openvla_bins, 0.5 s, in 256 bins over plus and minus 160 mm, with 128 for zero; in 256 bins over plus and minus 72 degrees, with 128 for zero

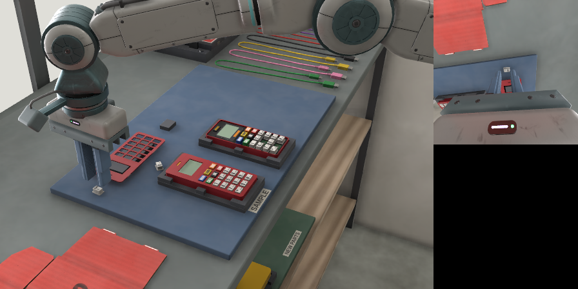R -184 45 826, 0 82 57, -86 -29 41, 19. Camera 556, 0 -82 -57

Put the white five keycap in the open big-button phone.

127 130 130 128 129 129 45
